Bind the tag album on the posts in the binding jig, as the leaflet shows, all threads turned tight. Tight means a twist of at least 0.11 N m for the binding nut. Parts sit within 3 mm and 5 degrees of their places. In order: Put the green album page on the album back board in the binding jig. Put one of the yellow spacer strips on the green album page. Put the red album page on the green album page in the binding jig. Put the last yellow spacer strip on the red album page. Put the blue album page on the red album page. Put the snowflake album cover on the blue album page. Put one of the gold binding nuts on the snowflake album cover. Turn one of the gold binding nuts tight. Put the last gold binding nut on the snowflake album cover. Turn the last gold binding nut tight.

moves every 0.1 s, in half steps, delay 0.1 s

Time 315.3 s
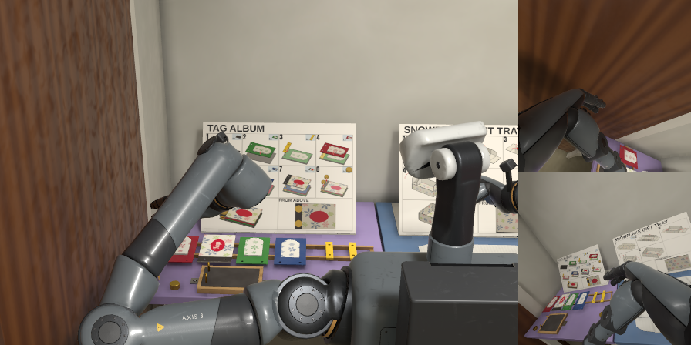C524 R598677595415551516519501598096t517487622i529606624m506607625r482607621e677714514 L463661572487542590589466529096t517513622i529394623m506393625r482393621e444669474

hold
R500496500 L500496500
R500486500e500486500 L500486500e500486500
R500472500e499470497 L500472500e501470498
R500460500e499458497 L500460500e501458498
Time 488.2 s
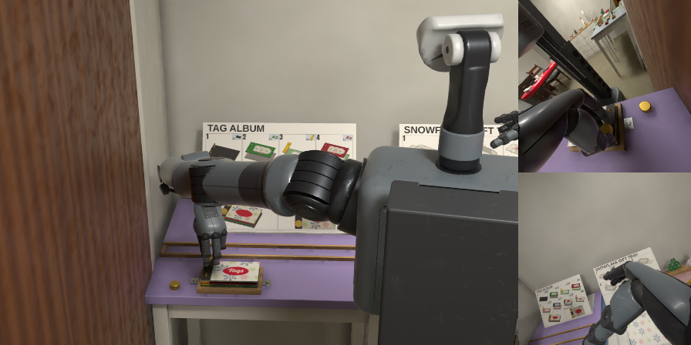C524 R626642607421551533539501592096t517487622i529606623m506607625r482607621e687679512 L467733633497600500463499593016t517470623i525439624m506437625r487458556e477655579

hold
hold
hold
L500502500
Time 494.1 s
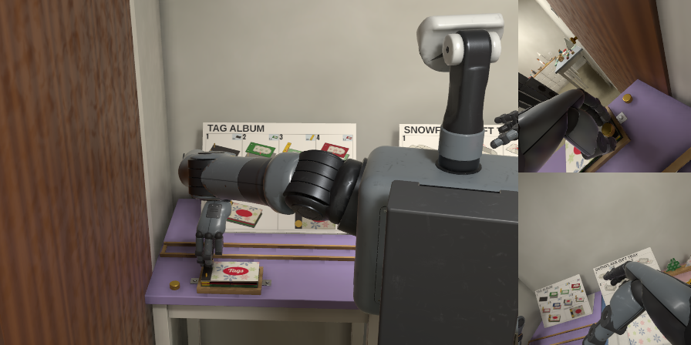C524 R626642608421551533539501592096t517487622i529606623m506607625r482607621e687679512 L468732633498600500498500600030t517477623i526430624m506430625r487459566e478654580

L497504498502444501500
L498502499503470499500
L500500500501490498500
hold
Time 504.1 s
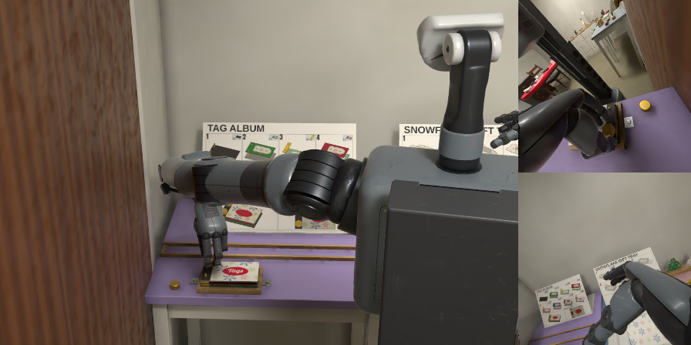C524 R626642608420551533539501592096t517487622i529606623m506607625r482607621e686679511 L467732633497600499463500593030t517476623i526430624m506430624r487460566e479655580

L500500500501502498500t500492500i499507500m500508500
L500500500501508498500t500489500i499510500m500511500
L500500500500518500500t500495500i500505500m500504500
L499498502500530500500t500498499i500499500m500500499
L501500503500552500500t501493497i500501499m500501498r500500497
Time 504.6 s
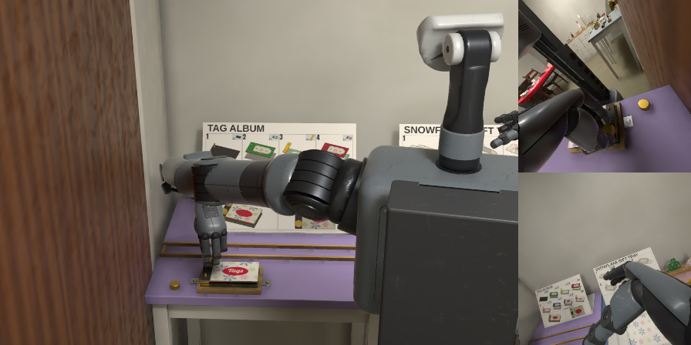C524 R626642607420551533539501592096t517487622i529606623m506607625r482607621e686679511 L467732633498600500472500596019t517471624i525435625m506436625r487460566e478654580

L501502503499574502500t501490497i500503499m500503498
L502502501497592501500t500492497i500505498
L502502501497604501500t500492498i499507498m500506498r500500497
L503502502497610501500
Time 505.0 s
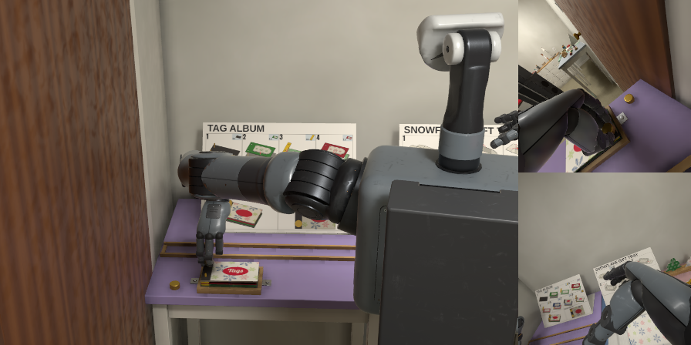C524 R626642607420551533539501592096t517487622i529606623m506607625r482607621e686679511 L468733633498600500531501595017t517468622i525434624m506435624r487460564e474649579

L503502502497610501500r500500497
L502502501498608499500r500500497
L503504499498610499500i500505499
L503504499498610499500t501493498i500504499r500499497
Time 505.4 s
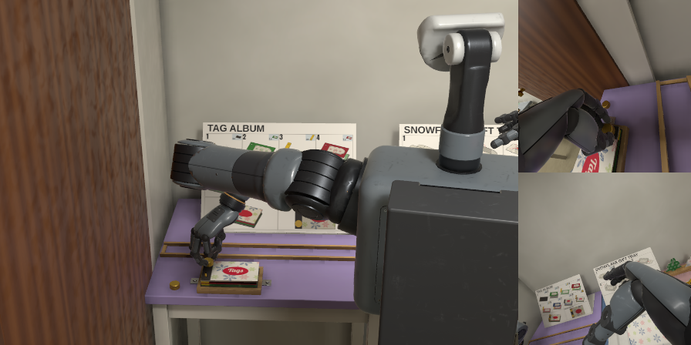C524 R626642607420551533539501592096t517487622i529606623m506607625r482607621e686679511 L468732634499600499591501542016t517468623i525436624m506436624r487460560e466639571

L501504498498610499500t500498500i500501500m500502500
L501506498499610497500r500499500
L499506497499610497500
L499504497499610497500t500495499r500500502
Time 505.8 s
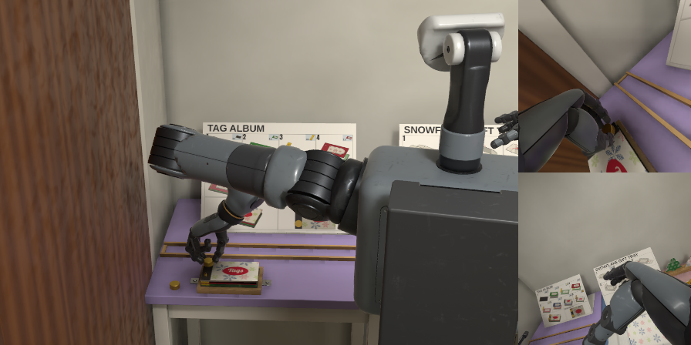C524 R626642607420551533539501592096t517487622i529606623m506607625r482607621e686679511 L468733633499600499592500461018t517470623i525435624m506436624r487459558e459628560

L499504497499604497500
L499504497501586498500t500493498i500503499m500504499
L499504497502560497500t501492498i500504499m500505498r500499499
L498504499501532498500
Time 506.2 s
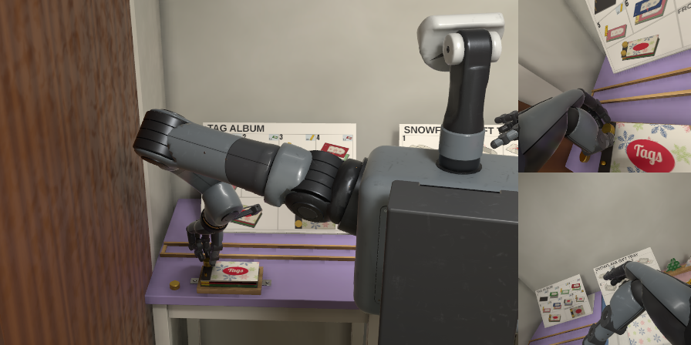C524 R626642607420551533539501592096t517487622i529606623m506607625r482607621e686679511 L469733632499600498545499411017t517469623i525435624m506435625r487459560e457620553

hold
Lt500492498i500505499r500499498
L499504502499498497500
hold
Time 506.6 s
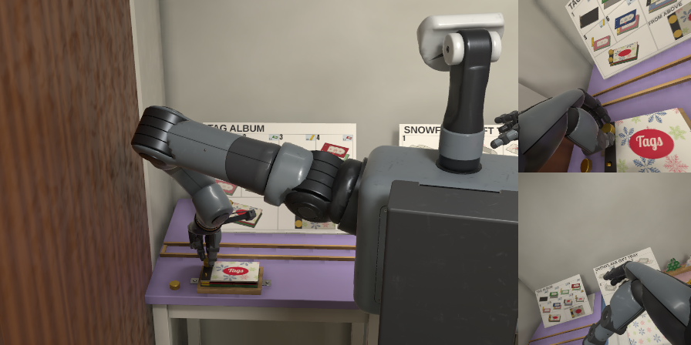C524 R626642607420551533539501592096t517487622i529606623m506607625r482607621e686679511 L469733632500600499536499407017t517468623i525435624m506436624r486457558e457620553

hold
L499502502500482500500t500494499i500503499m500504499
L499500502498464499500t500498500i500501500m500501500
L499500502498440499500t500501500i500499500m500499500
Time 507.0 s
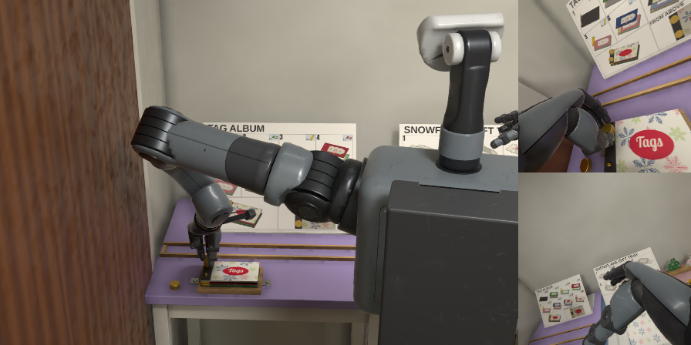C524 R626642607421551533539501592096t517487622i529606623m506607625r482607621e686679511 L469733632500600498543499410017t517469623i525436624m506435624r486457557e457620554

L499500504500418500500t501501500i500498500m500499500
L499500504502402501500t501502500i500498500m500498500
L499498504501392503500t501502500i500497500m500498500
L498496506499386502500t500503500m500497500
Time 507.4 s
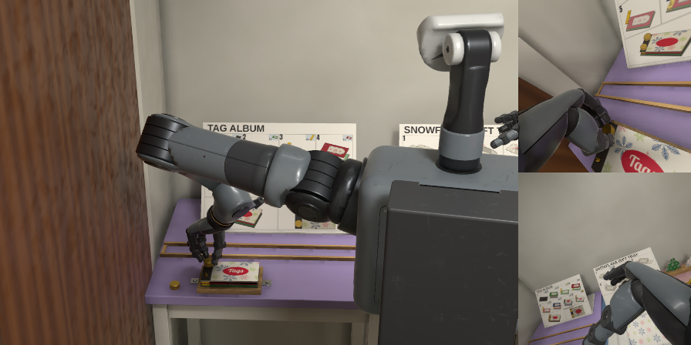C524 R626642607421551533539501592096t517487622i529606623m506607625r482607621e686679512 L469732633501600499587499450021t517471623i525434624m506433625r486457557e459629561

L499498504499386502500
L501500503501386503500t500503500i500499500r500502504
L501500503502386501500t500503500i500499500m500499500r500501505
L500500500502386501500i500499500r500501505
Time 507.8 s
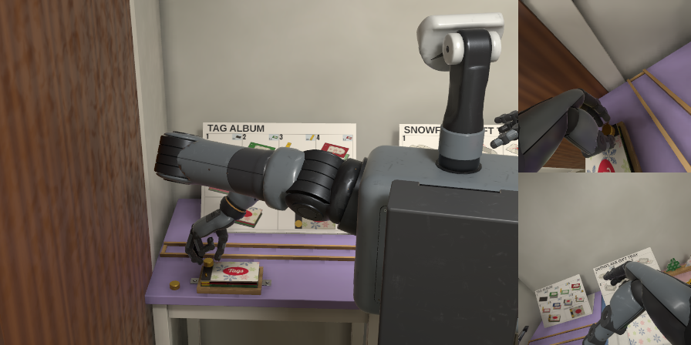C524 R626642608421551533539501592096t517487622i529606623m506607625r482607621e687679511 L468732634499600499595501531027t517474623i526431624m506431625r487458559e466641572

L500498500500388500500t500502500r500501505
L498500499500390500500r500501504
L497500498502392501500r500501504
L498502496502392501500
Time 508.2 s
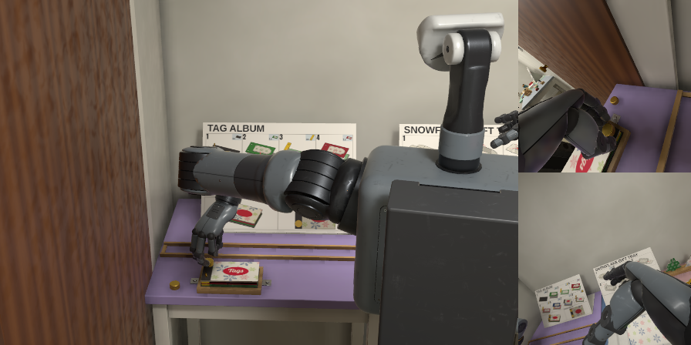C524 R626642608421551533539501592096t517487622i529606623m506607625r482607621e687679511 L468732634498600500540501592029t517476623i526430624m506430625r487459565e475650579

L498502496503394499500
L498502496503414499500
L497502498502440501500
L497502501500468500500
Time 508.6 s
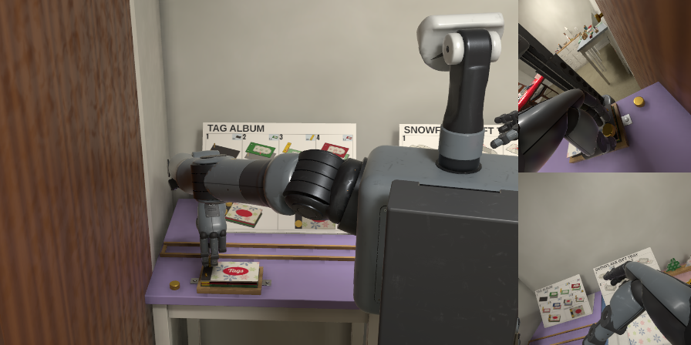C524 R626642608421551533539501592096t517487622i529606623m506607625r482607621e686679511 L468732633497600500471499596029t517476623i526430624m506430625r487459566e478655580

hold
L500500500
hold
Lt500498500i500502500m500503500
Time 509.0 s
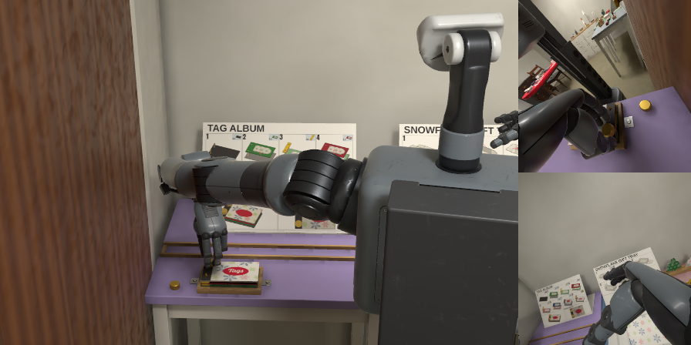C524 R626642608420551533539501592096t517487622i529606623m506607625r482607621e686679512 L467732633497600499463500593029t517476623i526430624m506430625r487459566e479655580

L501500498502504501500t500492500i499508500m500508500
L501500498502508501500t500496500i500504500m500503500
L500500500500516500500t500495499m500502499r500500499
L500500500498530499500t501493498i500501499m500502498r500500497
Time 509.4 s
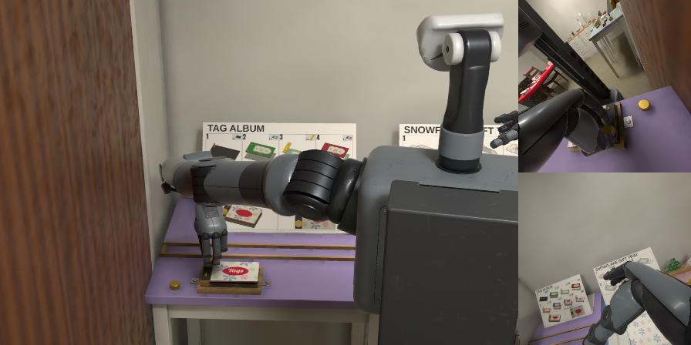C524 R626642607421551533539501592096t517487622i529606623m506607625r482607621e686679511 L467732633497600500469499595020t517472623i525435625m506434625r487459566e478655580

L502502501498552499500t501490497i500503499m500504498
L502502501500574500500r500500497
L503500502499594502500i500504499m500505499r500500497
L503502502497606501500
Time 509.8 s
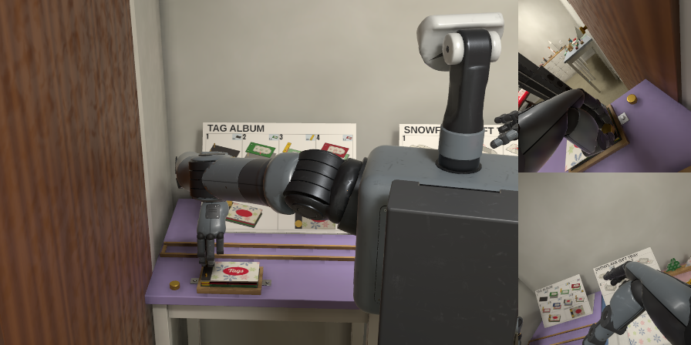C524 R626642607420551533539501592096t517487622i529606623m506607625r482607621e686679511 L468733633498600501521500598016t518468622i525435624m506435624r487459563e475651579

L503502502497608501500t499494499r500500497
L502502501497608501500r500500497
L502504501497610501500
L503504499498610499500t500492498i500505499m500506498r500499497
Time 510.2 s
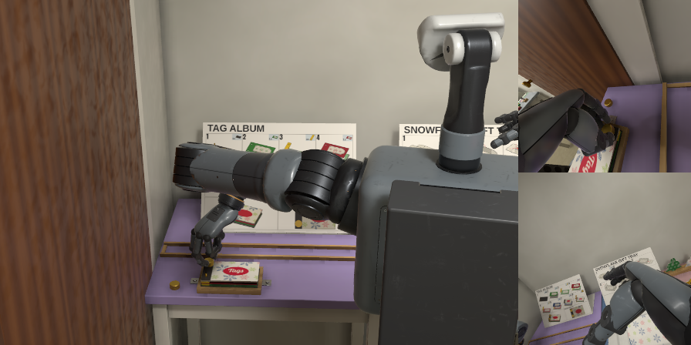C524 R626642607420551533539501592096t517487622i529606623m506607625r482607621e686679511 L468733634499600500586501551017t517469623i525436624m506435624r487459559e468643573

L501504498498610499500
L501504498498608499500
L499504497498610499500
L499504497499610497500i500504499r500499499
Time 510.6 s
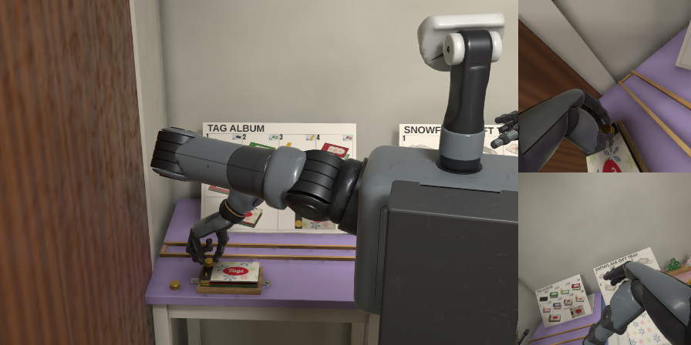C524 R626642607420551533539501592096t517487622i529606623m506607625r482607621e686679511 L469733633499600498596500471016t517469623i525437624m506436624r487458557e461631563

L498506496499610497500
L498506496499606497500
L498504496501584498500
L497504498502560497500
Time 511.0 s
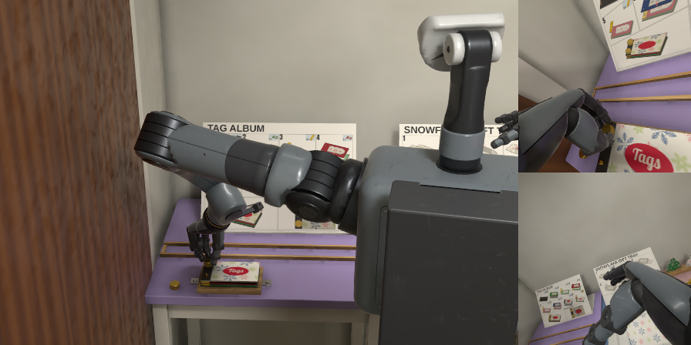C524 R626642607420551533539501592096t517487622i529606623m506607625r482607621e686679511 L469733633500600498550498413016t517468623i525436624m506436624r486457556e457621554

L496504499501532498500
L496504499501510498500
hold
hold
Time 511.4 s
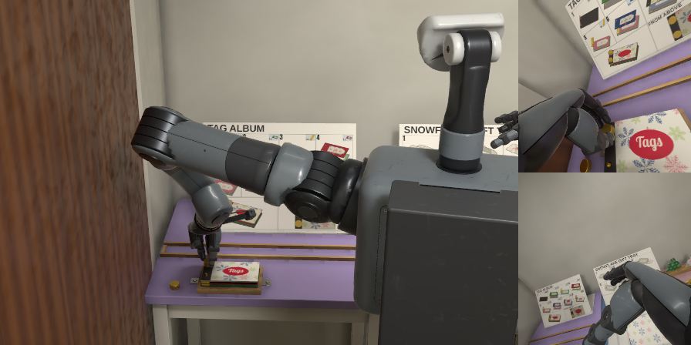C524 R626642607420551533539501592096t517487622i529606623m506607625r482607621e686679511 L469733632500600499536499407016t517468623i525436624m506436624r486457556e457620553

L497504501498482499500t500494499i500503499m500504499
L497502501498464499500t500498500i500501500m500501500
L499500502500440500500t500501500i500499500m500499500
L498500503500418500500t500501500i500499500
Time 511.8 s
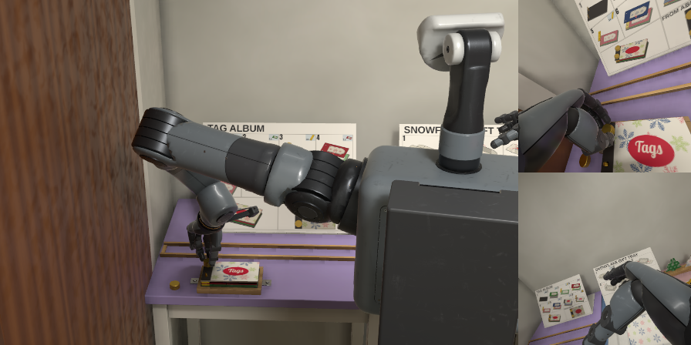C524 R626642607421551533539501592096t517487622i529606623m506607625r482607621e686679511 L469733632501600498557498418018t517469623i525435624m506435625r486457556e457622554

L499500504499402502500t500502500i500498500m500499500
L499498504499390502500t500502500i500498500m500498500
L499498504501386503500t501503500i500497500m500497500e525556558
L499498504501386503500
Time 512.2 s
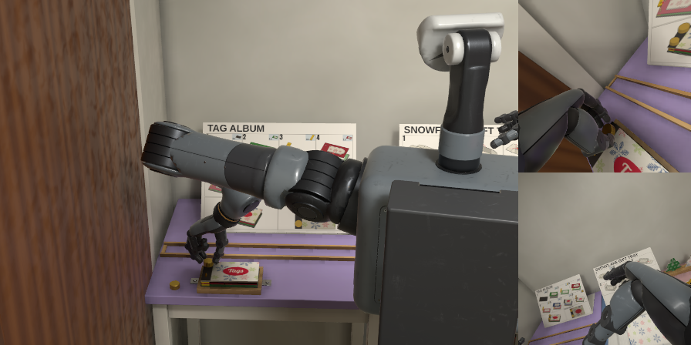C524 R626642607421551533539501592096t517487622i529606623m506607625r482607621e687679512 L468732633500600499598499480022t517471623i525433624m506432624r486457556e461632564

L499496504501386503500t500503500r500501503
L501498503502386501500t500503500i500499500m500499500r500501505
L499500502502386501500i500499500m500499500r500501505
L499500502502386501500r500501506
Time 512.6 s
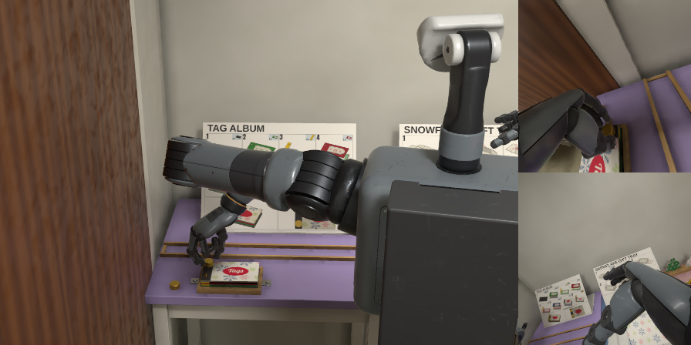C524 R626642607421551533539501592096t517487622i529606623m506607625r482607621e687679512 L468732634499600500581501559027t517475623i526431624m506431624r487459560e469643574

L498500499500388500500t500502500i500499500r500501505
L499500497500390500500r500501505
L498500496503392499500
L497502498504396501500
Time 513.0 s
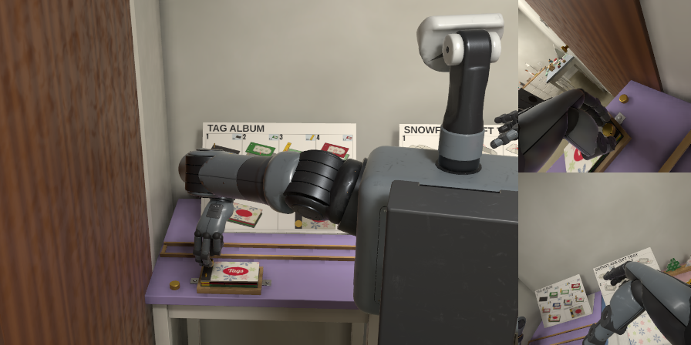C524 R626642608421551533539501592096t517487622i529606623m506607625r482607621e687679512 L468732633498600500510500599030t517476623i526430624m506430624r487460566e476651580

L495502497502416501500
L498502496500440500500
L500502500501468498500
L500500500
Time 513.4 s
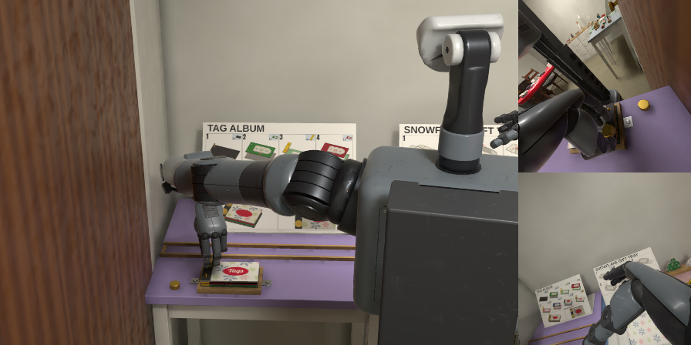C524 R626642607421551533539501592096t517487622i529606623m506607625r482607621e687679512 L467733633498600500463499593030t517476623i526430624m506430624r487460567e478655580

L500500500502500501500
hold
hold
L498500499500502500500t500499500i500502500m500503500
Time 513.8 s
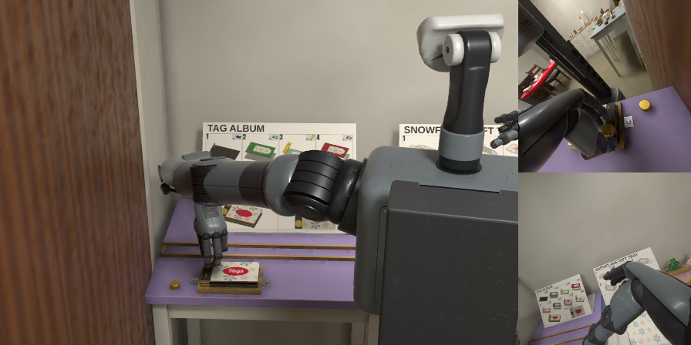C524 R626642607421551533539501592096t517487622i529606623m506607625r482607621e687679512 L467733633497600500463499593030t517476623i526430624m506430624r487460567e478655580

L498500499500508500500t500493501i499507500m500508500
L500500500498518499500t500489500i499511500m500511500
L502500501498530499500t500490500m500505500
L503500502499552502500t500501500i500502500m500498500
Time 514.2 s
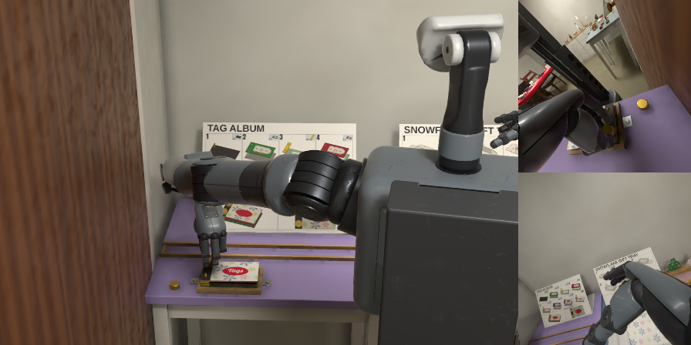C524 R626642607421551533539501592096t517487622i529606623m506607625r482607621e687679512 L467733633498600500476500597018t517471624i525437625m506437626r487460567e478654580

L502502504499574502500t500497499i500501499m500503498
L502502504497594501500t500492497i500503498m500506497r500500497
L503502502498606499500t500488496i500505498m500508497
L503502502498610499500t500489497i500506498m500507498r500500497
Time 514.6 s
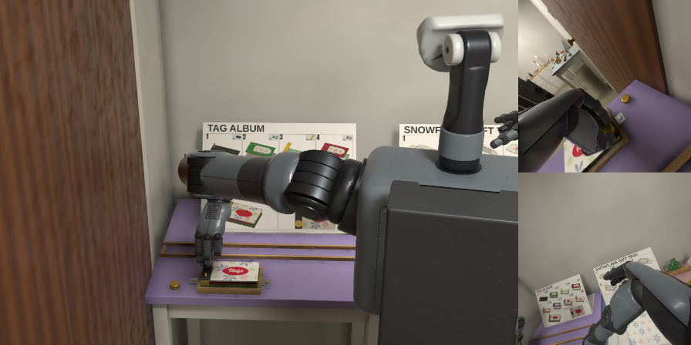C524 R626642608420551533539501592096t517487622i529606623m506607625r482607621e687679512 L467733633498600500540501592017t518470623i525436624m506436625r487460565e474649578

L504502501497610501500r500500497
L504502501497612501500t500491498r500500497
L503502499498612499500
L503502499498610499500r500500497
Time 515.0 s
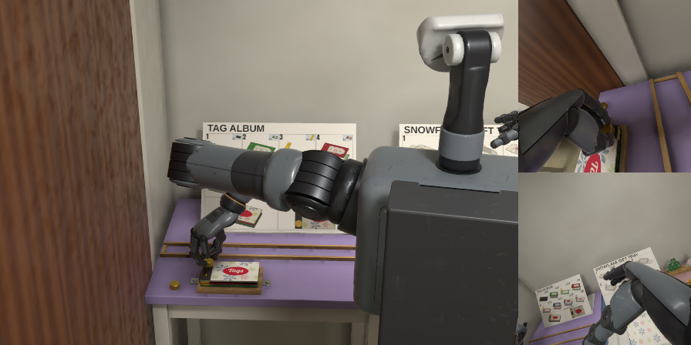C524 R626642607420551533539501592096t517487622i529606623m506607625r482607621e687679512 L468733634499600499595501532017t517470623i525437624m506436625r487460561e466639571

L501502498498608499500
L502502497499610497500
L501502496499610497500r500499498
L501502496499610497500
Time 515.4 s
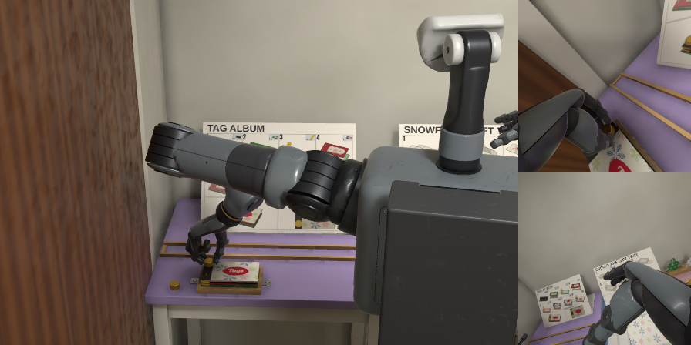C524 R626642607420551533539501592096t517487622i529606623m506607625r482607621e687680512 L469733633500600498587499451017t517470623i525437624m506437625r487460559e459628560

L498504496501604498500
L498504496501586498500r500499499
L498502496501560498500
L498502499501532498500
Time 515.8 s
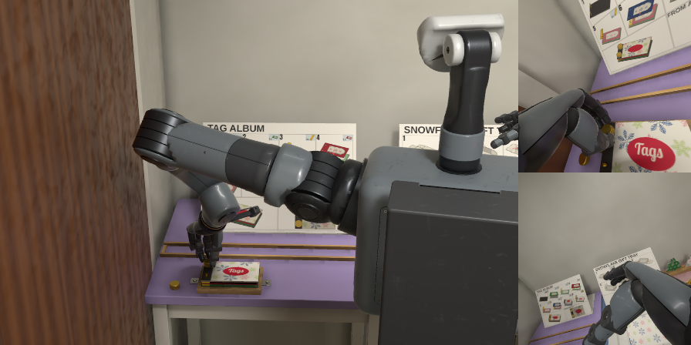C524 R626642607420551533539501592096t517487622i529606623m506607625r482607621e687680512 L469733632500600498541498409017t517470623i525437624m506436625r487458557e457620553

hold
L497502501
hold
L497502501500496500500t500493498i500504499m500505498r500499499
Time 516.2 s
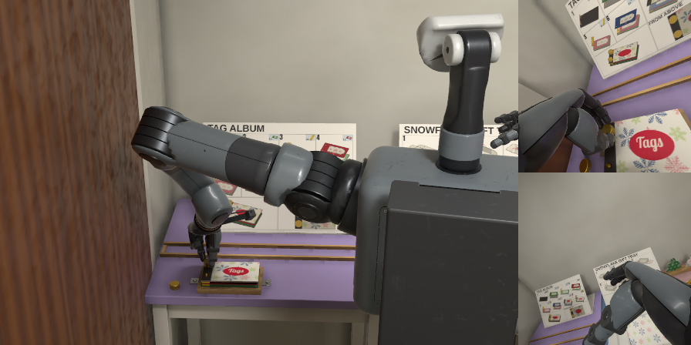C524 R626642607420551533539501592096t517487622i529606623m506607625r482607621e687679512 L469733632500600498536498407017t517470623i525437624m506437625r487458557e457620553

L497502501500484500500t500497500i500501500m500502500r500499500
L497500501500466500500t500501500i500499500m500499500r500501500
L499498502500442500500t500501500i500499500m500499500r500501501
L499498502499420502500t500502500i500498500m500498500
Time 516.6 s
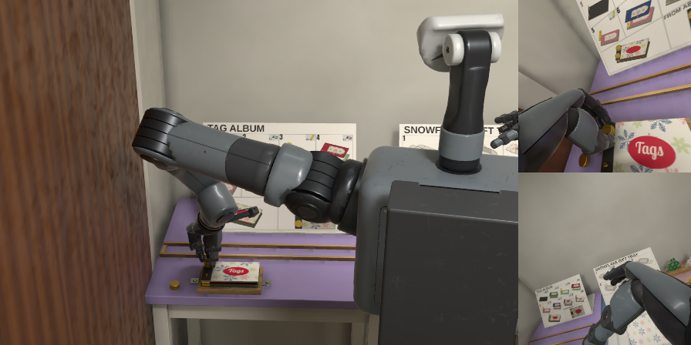C524 R626642607421551533539501592096t517487622i529606623m506607625r482607621e687679512 L468733633501600498558498418020t517472623i525435624m506435625r487458557e457622555

L501498503499404502500t500502500i500498500m500498500
L502496504499394502500t500504500i500495500m500494500r500500501
L501496506501388503500m500495499r500501505
L501498503501388503500t500503500m500497499r500502506
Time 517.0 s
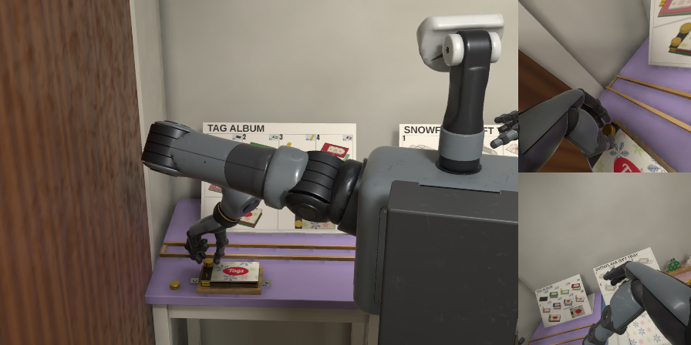C524 R626642607421551533539501592096t517487622i529606623m506607625r482607621e687679512 L468732633500600499598500481028t517475623i526431625m506430625r487459559e461632564

L501498503500388500500r500501506
L501498503500390500500r500500505
L499498502501388503500
L499498502502390501500r500500502
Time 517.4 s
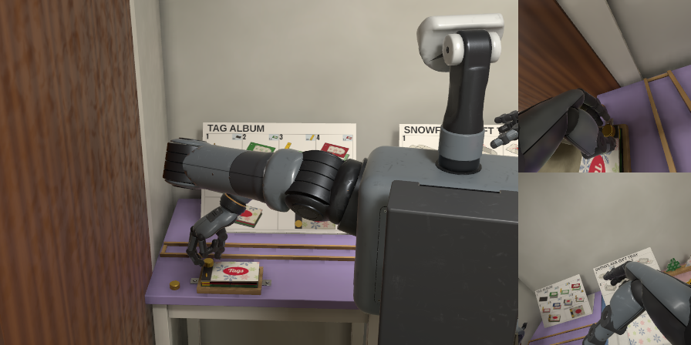C524 R626642607421551533539501592096t517487622i529606623m506607625r482607621e687679512 L468732634499600500580501560030t517476623i526430625m506430624r487460566e469644574

L498500499502390501500
L497500498502392501500
L498502496503392499500
L498502496503394499500
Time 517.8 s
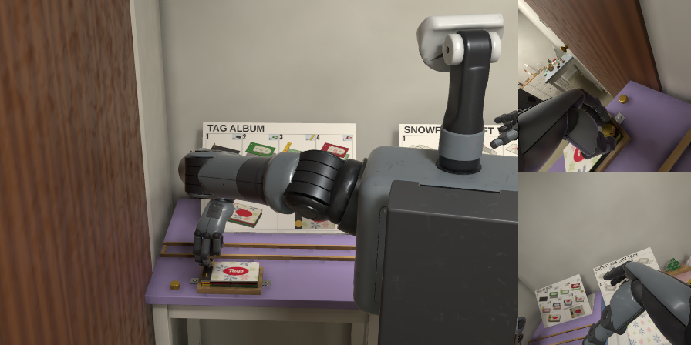C524 R626642608421551533539501592096t517487622i529606623m506607625r482607621e687679512 L468732633498600500510500599030t517476623i526430625m506430624r487460566e476652579

L497502498503414499500
L497502498502440501500
L498502499500470500500
L498500499500490500500
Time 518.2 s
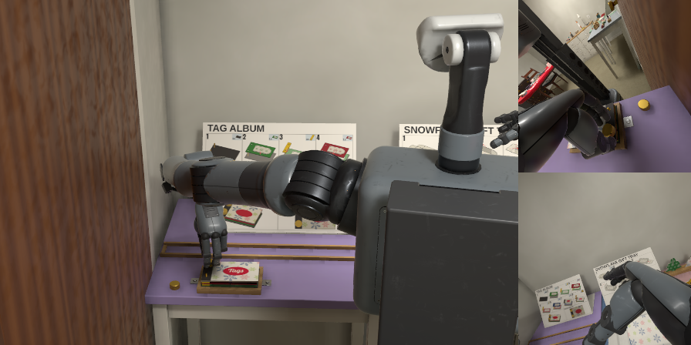C524 R626642607421551533539501592096t517487622i529606623m506607625r482607621e687679512 L467732633497600500464499593030t517476623i526430625m506430624r487460566e478655580

hold
hold
L500500500501504498500t500497500i500502500m500502500
L500502500500508500500t500492500i499508500m500508500
